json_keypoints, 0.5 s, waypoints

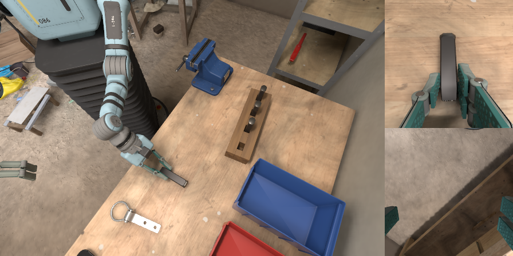R 553 -212 106, 0 0 -100, 0 100 0, 120. L 619 225 29, 47 46 -75, 70 -71 1, 24. Camera 793 313 662, -43 6 -90, 23 97 -5
{"right": {"points": [553.1, -211.6, 226.3, 552.7, -281.6, 106.3, 552.7, -141.6, 106.2]}, "left": {"points": [562.0, 170.5, 119.6, 634.0, 209.8, 29.4, 603.4, 241.0, 29.2]}}

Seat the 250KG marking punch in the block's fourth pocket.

{"right": {"points": [552.1, -212.2, 226.4, 552.0, -282.3, 106.5, 552.1, -142.3, 106.4]}, "left": {"points": [507.0, 198.4, 122.6, 575.6, 241.7, 32.1, 549.2, 268.2, 32.6]}}
